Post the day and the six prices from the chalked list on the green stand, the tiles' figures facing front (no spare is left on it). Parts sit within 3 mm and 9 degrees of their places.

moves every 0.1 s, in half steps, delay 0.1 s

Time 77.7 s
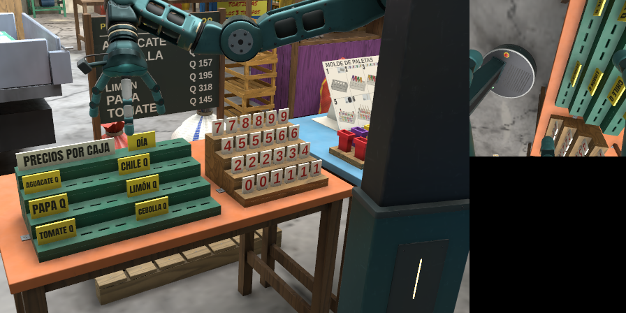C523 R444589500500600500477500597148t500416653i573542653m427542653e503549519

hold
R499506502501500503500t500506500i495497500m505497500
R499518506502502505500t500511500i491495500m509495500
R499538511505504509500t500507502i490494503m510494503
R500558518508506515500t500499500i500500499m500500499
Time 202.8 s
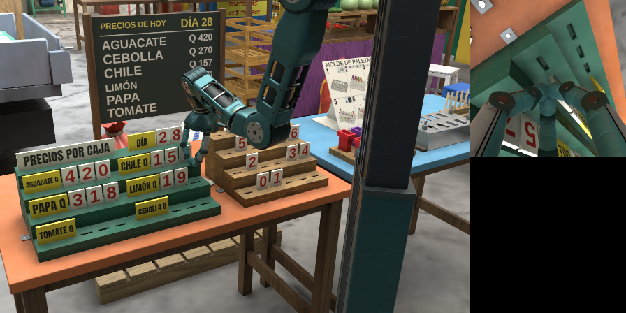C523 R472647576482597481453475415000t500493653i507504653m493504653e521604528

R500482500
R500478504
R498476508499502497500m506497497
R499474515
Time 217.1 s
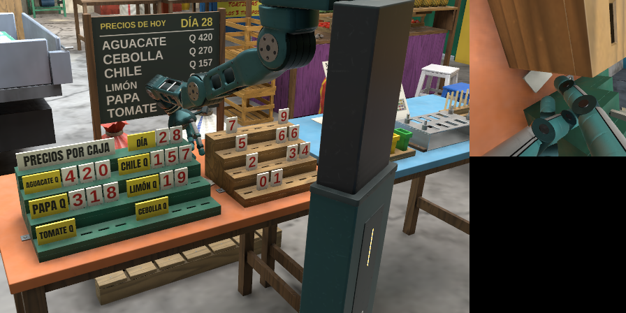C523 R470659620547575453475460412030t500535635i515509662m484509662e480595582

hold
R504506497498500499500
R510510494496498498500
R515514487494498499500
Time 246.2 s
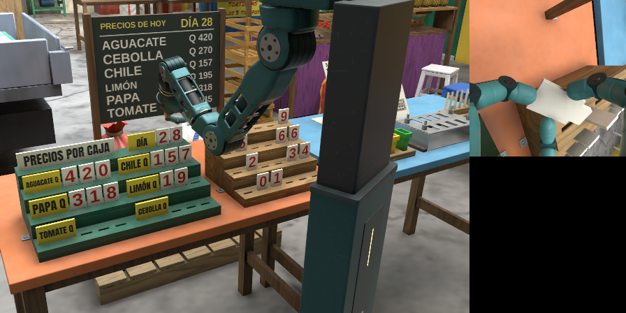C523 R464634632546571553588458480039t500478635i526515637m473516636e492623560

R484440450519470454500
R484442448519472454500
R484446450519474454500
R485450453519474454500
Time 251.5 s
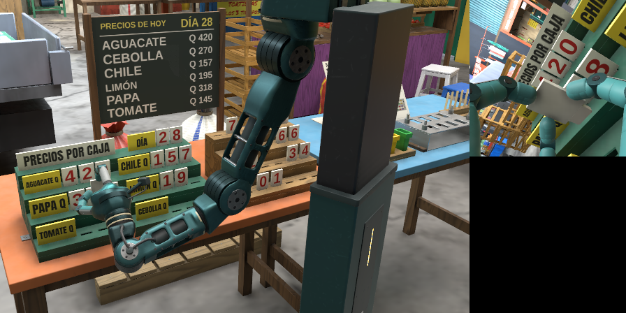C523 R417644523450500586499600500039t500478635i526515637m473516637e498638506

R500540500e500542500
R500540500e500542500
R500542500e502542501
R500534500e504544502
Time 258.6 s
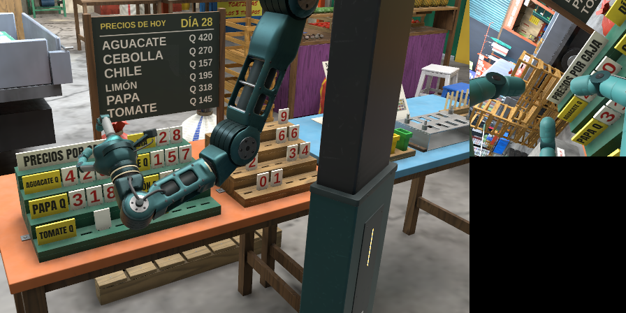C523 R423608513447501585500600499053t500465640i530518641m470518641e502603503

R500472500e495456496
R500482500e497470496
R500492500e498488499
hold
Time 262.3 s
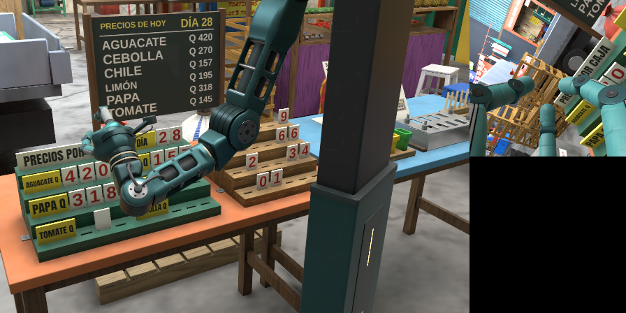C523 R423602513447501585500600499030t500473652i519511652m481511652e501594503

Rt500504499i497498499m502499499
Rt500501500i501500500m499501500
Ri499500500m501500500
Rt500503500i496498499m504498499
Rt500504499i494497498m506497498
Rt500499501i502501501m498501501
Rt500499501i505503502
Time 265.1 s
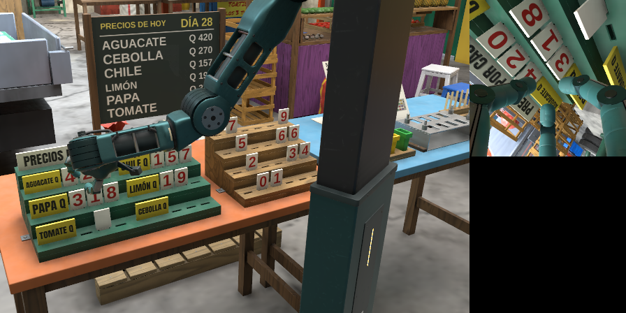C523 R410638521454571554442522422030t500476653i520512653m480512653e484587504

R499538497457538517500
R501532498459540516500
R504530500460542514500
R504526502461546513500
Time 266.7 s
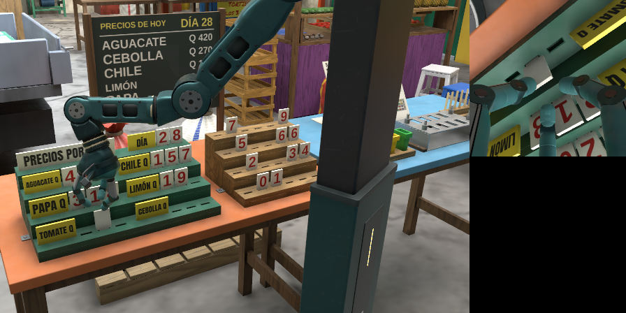C523 R416653523485598515422479559030t500476653i520512653m480512653e476584525

R506494505474544490500
R505504504479534492500
R504514502487520494500
R500518500493510497500
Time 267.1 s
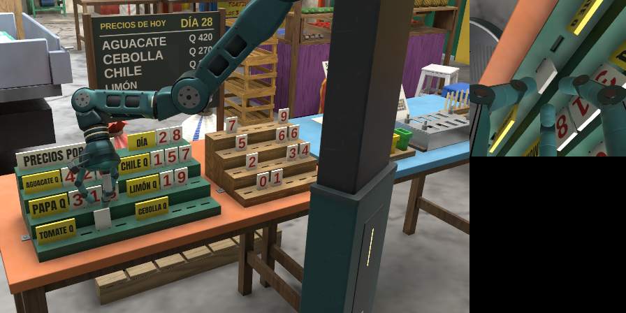C523 R417653523494600500445497583030t500476653i520512653m480512653e476583531

R500518500
hold
hold
R500500500
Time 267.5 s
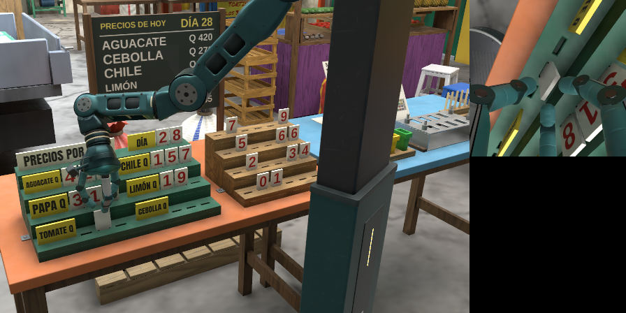C523 R417656523496600497448500586030t500476653i520512653m480512653e474582532

hold
R500502500
R496510503
R493518506
R495520506
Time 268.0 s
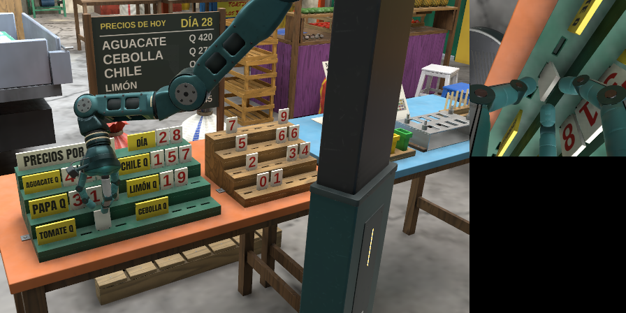C523 R417657523496600497448500586030t500476653i520512653m480512653e474582532

R498518504
R500516500
R501512498
R502510496
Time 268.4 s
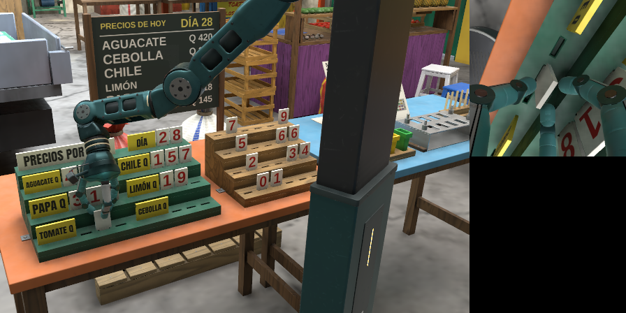C523 R417661524496600497448500586030t500476653i520512653m480512653e471579533

R502508496
R501504498
hold
hold
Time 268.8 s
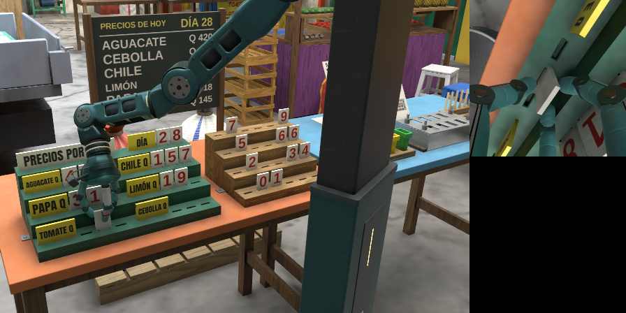C523 R417663524496600497448500586030t500476653i520512653m480512653e470578533

Rt500505500i495497500m505497500
R502502501501500503500
Rt500505500i495497500m505497500
R501502498500500500500t500505500i495497500m505497500
R499500497t500505500i495497500m505497500
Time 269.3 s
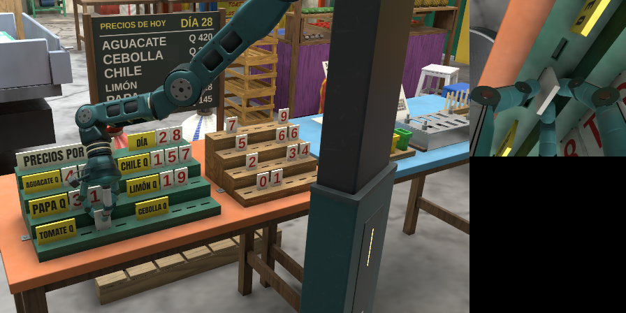C523 R417663524495600498448499586019t500482653i515509653m485509653e471580533

Rt500505500i495497500m505497500
Rt500505500i494497500m505497500
Rt500500499i494497499m503498499
Rt500500499i493496499m501500499
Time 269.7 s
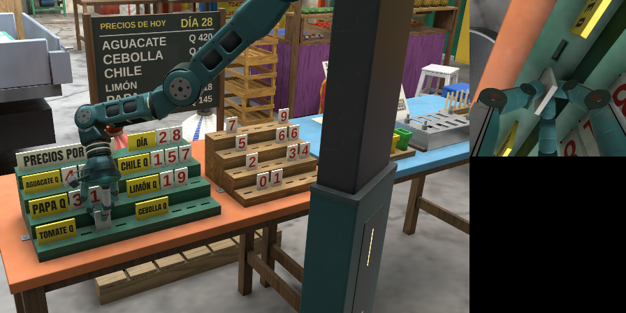C523 R417663523495600497448500586009t500486653i510506654m489506654e471579533

Rt500506497i493496496m506496496
R500496500t500514494i489493492m513492492
R500490500t500519491i483490487m519489488
R500484500t500520490i482489487m518489488
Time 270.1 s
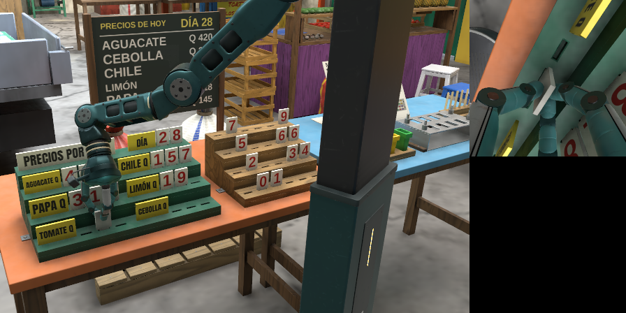C523 R417663523495600497448500586003t500486653i506504652m493504651e471579533

R500478500i483490487m516490489
R502472501t500518490i483489487m516490489
R502466501i483489487m515490489
R500468500i484489488m515489489
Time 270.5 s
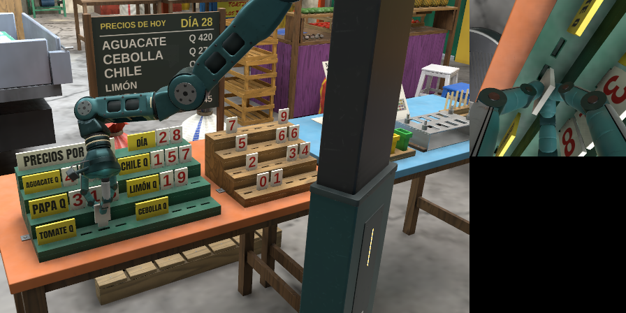C523 R417657523495600497448500586002t500487653i506503652m494504651e474582532

R500474500i484489488m515489490
R500484500t500519490i484489488m515489490
Ri484489488m515489490
Ri484488488m515489489
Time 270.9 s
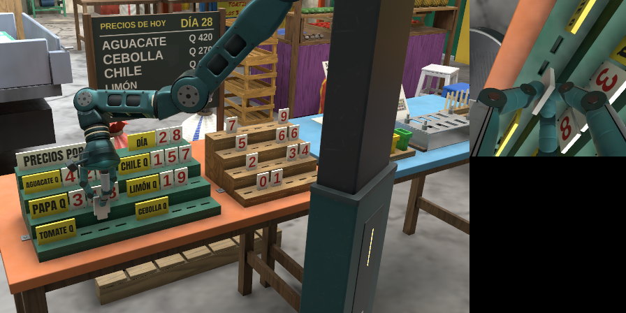C523 R417653523495600498448499586002t500487653i506503652m494504651e475583532

Ri484488488m514489489
Ri485488488m514489490
R501500498500496504500i485488488m514488490
R503502495502488510500i485488488m514488490
R505506489503480517500i485488488m514488490
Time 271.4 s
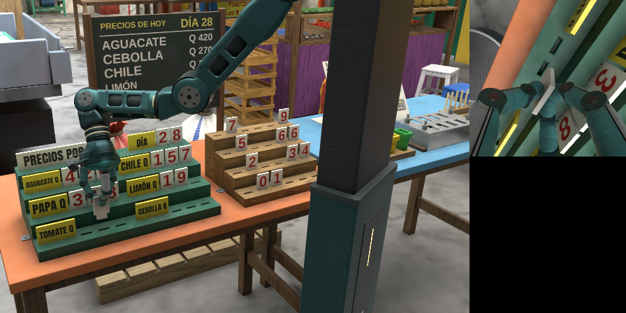C523 R417653523493600498446498584002t500487653i506503652m494504651e476584532

R508506488505472522500i485487488m513488490
R515506487509464528500i485487488m513488489
R519504489511456532500i485487488m513488489
R522502491513452528500i486487488m513487490
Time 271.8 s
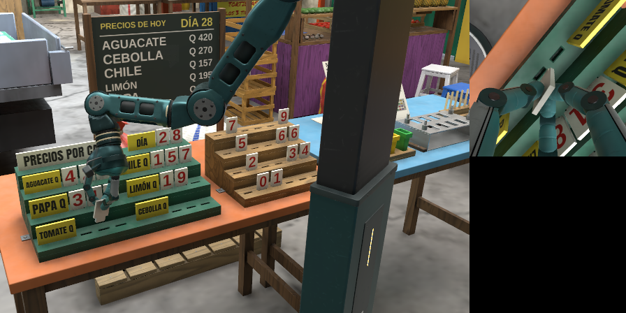C523 R419654521475597499430483569002t500487653i506503652m494504651e485590529

R525500494516452527500i486487488m513487490
R527500499517452526500t500520489i486487488m513487490
R529498505518452522500i486486488m512487490
R531494510519452520500i486486488m512487490
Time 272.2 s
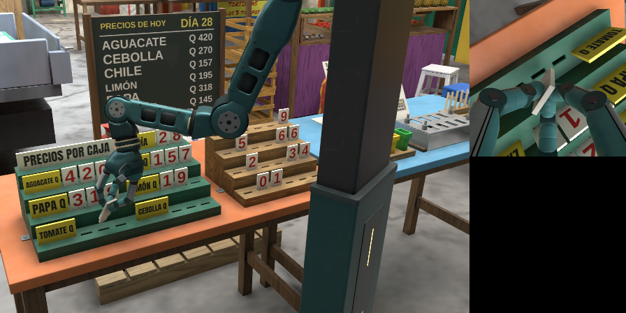C523 R424654520457590497416461537002t500487653i506503652m494504651e498596526

R532492513519450520500i486486489m512487491
R534488516518448517500i487486489m512487491
R536486517517448515500i487486489m512487491
R539484521516448514500i487486489m512487491
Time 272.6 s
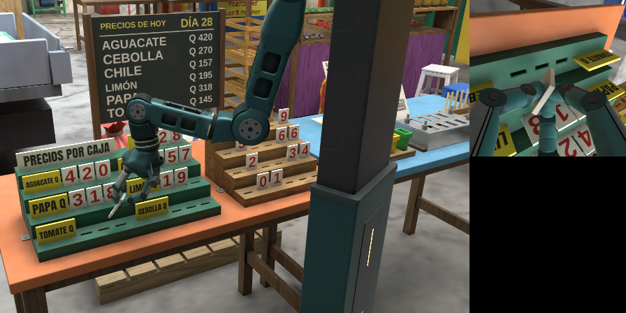C523 R431651523447584491416446498002t500487653i506504652m494504651e510600526

R543482522516448512500i487486489m512487491
R546482524518448509500i487486489m511487491
R548480525517448506500i487486489m511487491
R548480525518448504500i487486489m511487491
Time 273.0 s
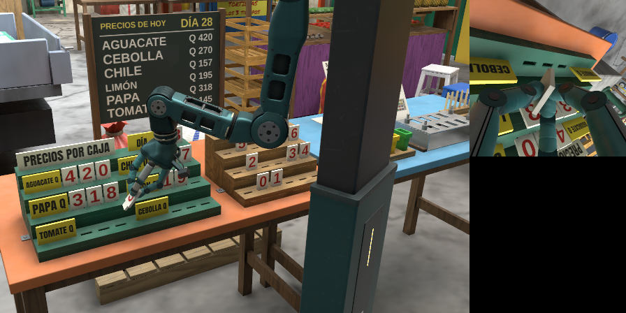C523 R440647527446582480428443460002t500487653i506504652m494504651e522602526

R547482527521448503500i488486489m511487491
R546484528522448499500i488486489m511487491
R546486533524450496500t500521488i488486489m511486491
R546488539525452494500i488486489m510486491
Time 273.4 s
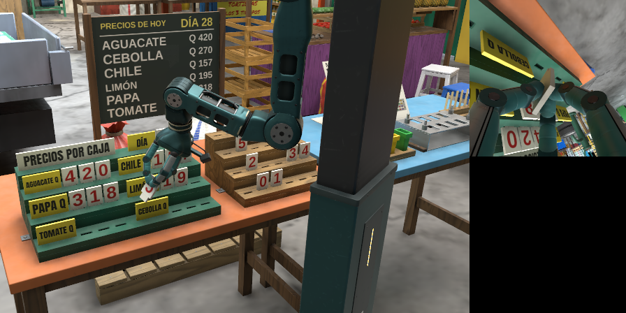C523 R451643533455585473451451428002t500487653i506504652m494504651e530602525

R548492545526452492500i488486489m510486491
R547496555527454489500i488486489m510486491
R550498563530456488500i489486489m510486491
R551500570528458487500i489486490m510486492
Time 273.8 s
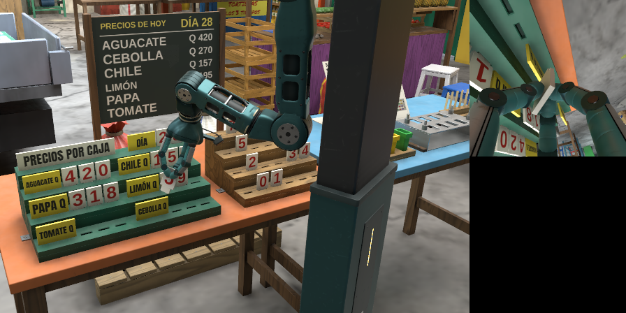C523 R461642544470593477478470407002t500487653i506504652m494504651e535602524

R551502570528458487500i489485490m509486492
R544500567527456484500i489485490m509486492
R536498564525454485500i489485490m509486492
R524496558522454486500i489485490m509486492
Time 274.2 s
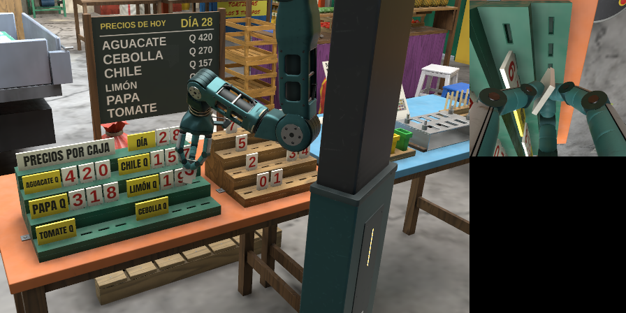C523 R472642559487598489507489401002t500487653i506504652m494504651e538601521

R512496550519454487500i489485491m509486492
R501496545519454489500i490485491m509486492
R495502539518458491500i490485490m509486492
R494516528514470493500i490485490m508486492
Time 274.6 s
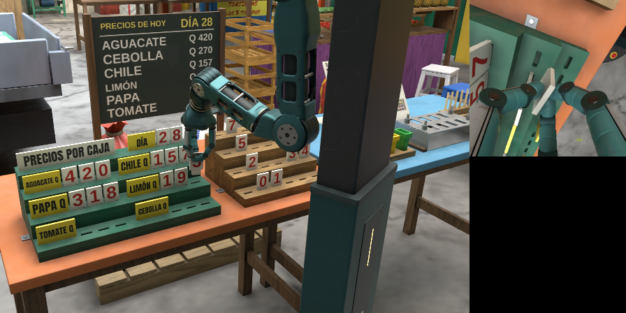C523 R475641570498600500540501408002t500487653i506504652m494504651e537601520

R493526514509482495500i490485490m508486492
R496528505i490485490m508486492
R498522499502498501500t500521487i490485490m508486492
R499514497i490485490m508486492
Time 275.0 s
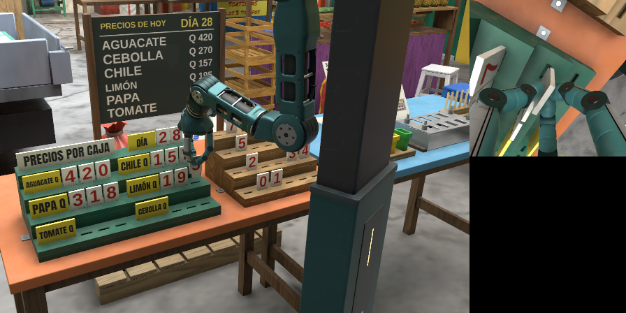C523 R474646573501600505551504414002t500487653i506504652m494504651e537602520

Ri490485491m508486493
Ri490485491m508486493
Ri490485491m508486493
Ri490485491m508486493
R500508500i490485491m508486493
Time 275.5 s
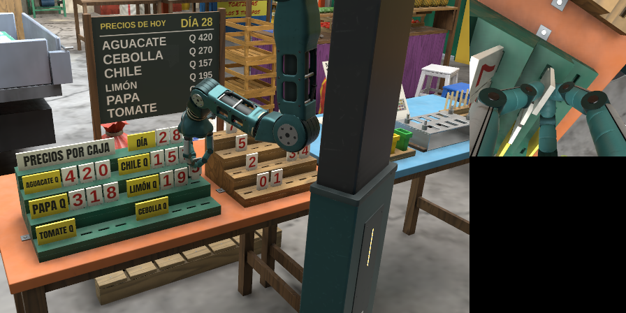C523 R473648573500600505551505414002t500487652i506504652m493504651e537601520

R500518500498498499500i490485491m508486493
R500522500t500522487i490485490m508486492
R499520502i490485490m508486492
R500518500i490485490m508486492
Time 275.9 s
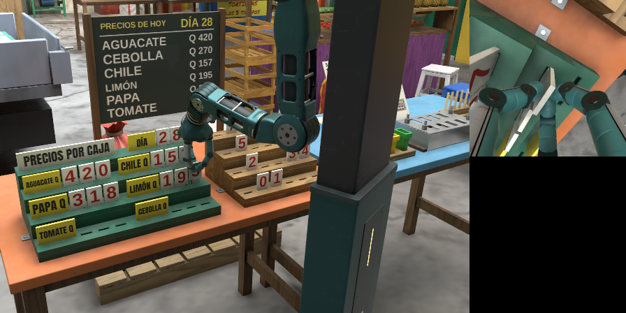C523 R473651573501600505552504414002t500487652i506504652m493504651e537601520

R500514500i490485491m508486493
R500508500i490485491m508486493
Ri490485491m508486493
Ri490485491m508486493
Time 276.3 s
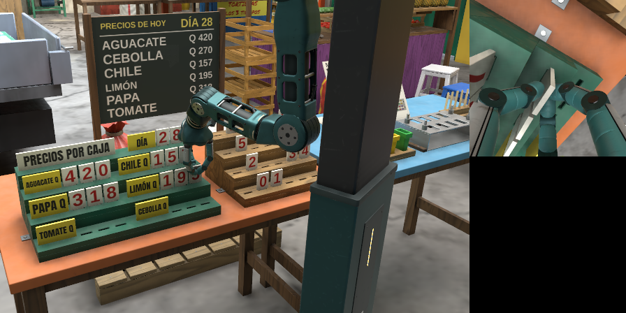C523 R473654573500600505552504414002t500487652i506504652m493504651e538601520

Ri490485491m508486493
Rt500517491i492489494m506490495
R500500500t500506497i497496498m502496498
Rt500499500i501500500m499500500
R500498500t500499500i501501500m499501500
R500496500t500499500i502501500m498501500
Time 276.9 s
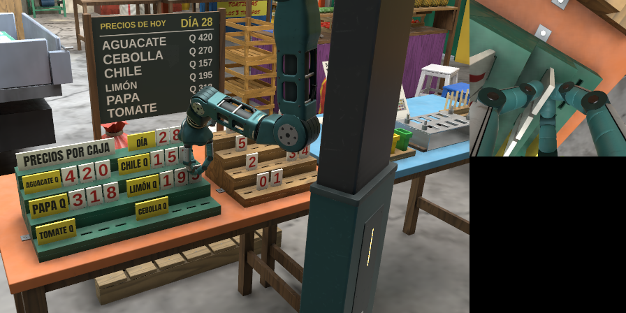C523 R473653573500600505552504414004t500485653i507504652m493504651e538601520

R498488499t500499499i502501500m498501500
R500476500t500496499i507504500m493504500
R507464503t500491499i511506500m490506501
R523460508500504500500t500493500i509505500
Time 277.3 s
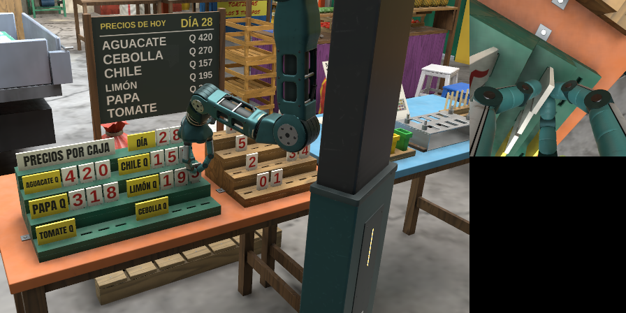C523 R473651573500600505552504414011t500482652i510506652m490506651e537601520

R553470518495514502500t500498500
R579482529491524505500t500502500
R578494528490530506500
R564500524491534505500
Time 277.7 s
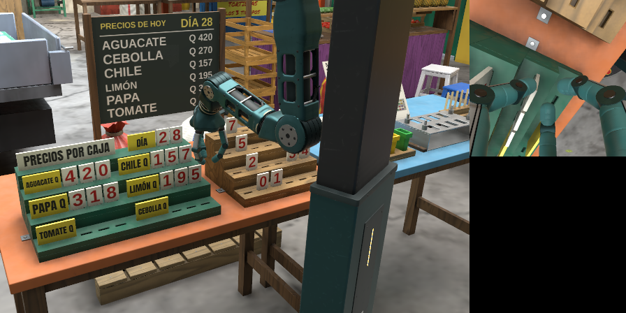C523 R484644577499600501543502410027t500477652i519511652m481511652e539601516

R554500521489534504500
R552500520489534504500
R547502518491530505500
R542502515491528505500
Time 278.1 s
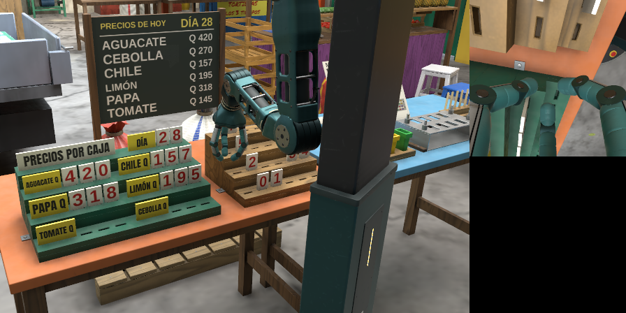C523 R497644581493600494519496402027t500478652i519511652m481511652e537601512

R538502513492526503500
R538502513492526503500
R537502515492526503500
R537502515492528503500
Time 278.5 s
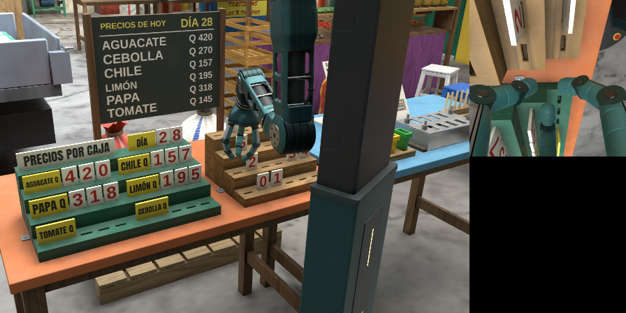C523 R505645584488599490499490401027t500478652i519511652m481511652e534601512

R543504516491528505500
R551506518489530506500
R555508519489532504500
R559512521489532504500
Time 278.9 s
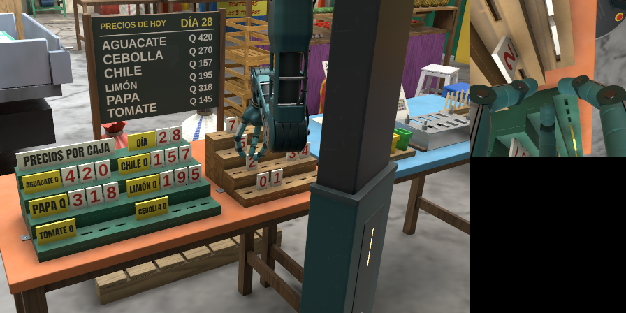C523 R514645587481597486478482404027t500478652i519511652m481511652e530601515

R570528524491532505500
R580546527492528503500
R561560520495516502500
R536564513498506499500
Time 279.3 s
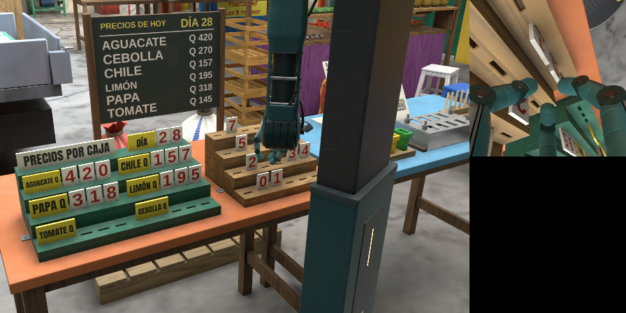C523 R529651592474595484458474413027t500478652i519511652m481511652e528602521

R515552505
R504536500
R499518497
R498506499
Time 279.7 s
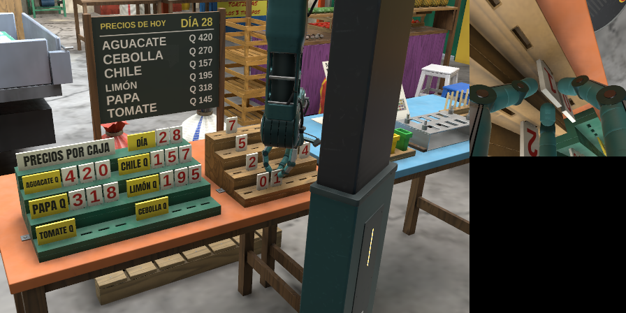C523 R534662594473595484456473415027t500478652i519511652m481511652e528602523

hold
hold
R499504502t500502500i498499500m502499500
R499508502t500504500i496498500m504497500
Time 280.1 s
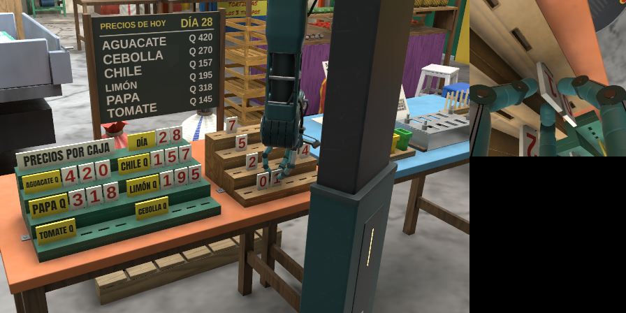C523 R534663594473595484456473415027t500478652i519511652m481511652e528602523

R499508502t500504500
R500504500t500504500i496498500m505497500
R500502500t500504500i496498500m505497500
Rt500504500i496498500m505497500
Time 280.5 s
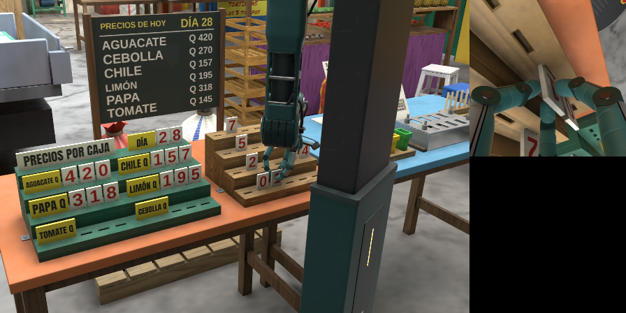C523 R534665594474595484456473414018t500483652i515509652m485508653e528602523

Rt500504500i496498500m505497500
R500498500t500504500i496497500m505497500
R500488500t500505500i500500499m501500499
R500476500t500505500i500500499m500500499
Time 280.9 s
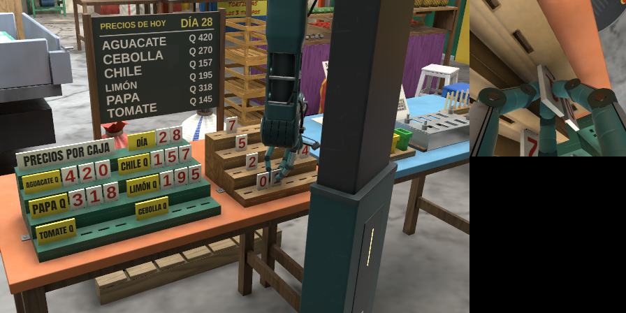C523 R534665594474595484456473415009t500487652i512507653m490506653e528602523

R498454499t500505500
R494432495t500502498i493496497m506497497
R482416487t500507495i485491492m514492493
R465412477t500513492i478488487m520489488
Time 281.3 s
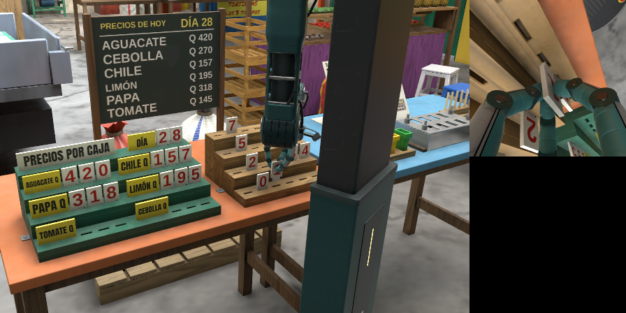C523 R533655594474595484455474414006t500492653i513508653m491505652e528602523

R444422465501500503500t500514492i478487486m518490488
R427438457
R416456447501500503500
R411472445m517491488
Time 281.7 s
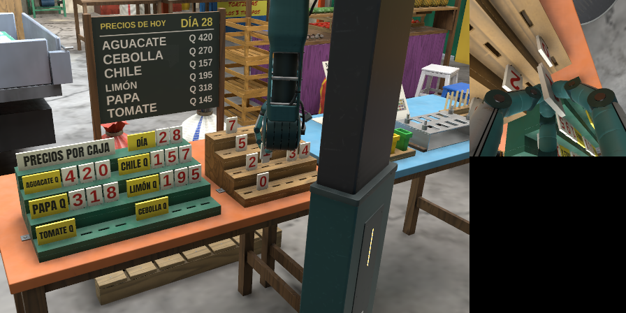C523 R522639587473595486455475414002t500493651i512507652m494504651e529602518

R409484444m517491488
R407492443499500502500
R406500442
R406504442
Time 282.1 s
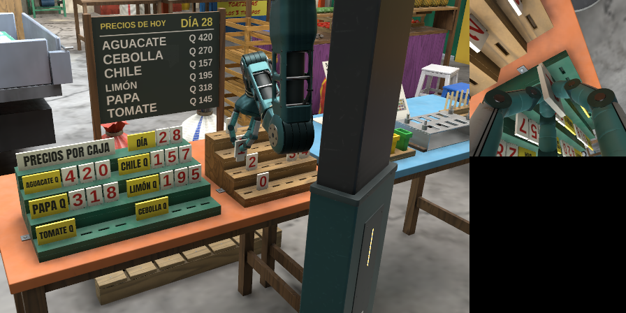C523 R503634575473595487455475414002t500493651i512507652m494503651e535601512

R407508443t501512493i479488486m518491488
R405512444m518491488
R405516444t501512493i479487486m518492488
R407518445497500501500t501512493i479487486m518492488
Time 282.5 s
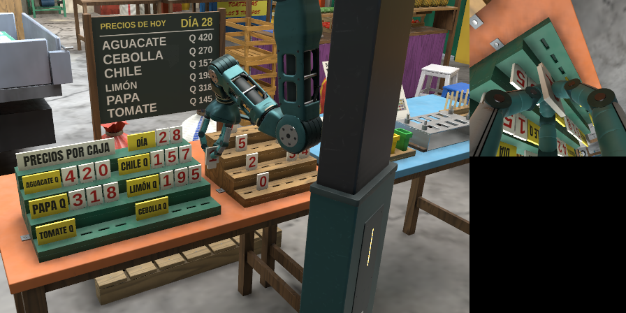C523 R483635563473595487455475414002t500493651i512507652m494503651e539601518

R407518445t501512493i479487486m518492488
R405518444496500498500t501512493i479487486m518492488
R406520442t501512493i479487486m518492488
R406520442496500498500t500513492m518490487
